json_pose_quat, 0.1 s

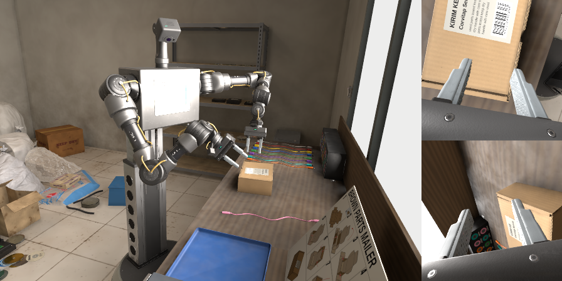R 486 82 180, 66 48 -58, -50 -29 -82, 50. L 394 315 148, 22 -37 -90, -86 -51 0, 50. Base. Camera 1167 -852 611, -65 70 -29, 73 68 3
{"right": {"position": [0.486, 0.082, 0.180], "rotation": [0.415, -0.779, 0.426, -0.200], "gripper": 0.050}, "left": {"position": [0.394, 0.315, 0.148], "rotation": [0.107, 0.847, -0.485, 0.190], "gripper": 0.050}, "base": [0.000, 0.000, 0.000]}

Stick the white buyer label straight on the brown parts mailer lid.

{"right": {"position": [0.492, 0.071, 0.184], "rotation": [0.415, -0.778, 0.427, -0.202]}, "left": {"position": [0.371, 0.354, 0.168], "rotation": [0.107, 0.847, -0.486, 0.188]}}
